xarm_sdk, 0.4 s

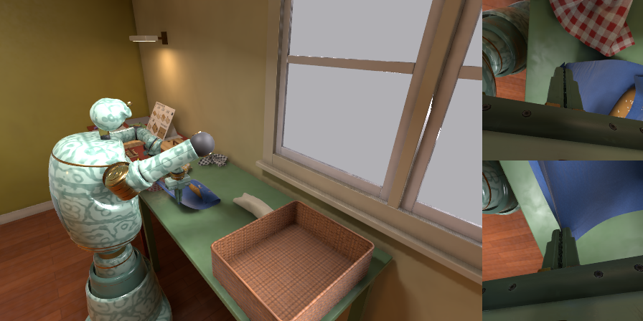R 325 -110 103, -7 -1 -100, 100 0 -7, 3. L 313 145 108, -7 1 -100, 100 1 -7, 1. Base. Camera -78 -1149 819, 55 72 -43, 80 -61 0
right.set_servo_cartesian([325.2, -110.4, 103.0, -176.0, 0.4, 90.1])
right.set_gripper_position(21)
left.set_servo_cartesian([313.0, 144.8, 107.8, -176.3, -0.5, 90.6])
left.set_gripper_position(10)
base.move(0.0, 0.0, 0.0)

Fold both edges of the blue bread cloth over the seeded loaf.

right.set_servo_cartesian([356.7, -110.3, 141.4, -173.7, 0.6, 90.2])
right.set_gripper_position(42)
left.set_servo_cartesian([345.4, 144.1, 149.5, -173.9, -0.7, 90.5])
left.set_gripper_position(0)
base.move(0.0, 0.3, 0.0)
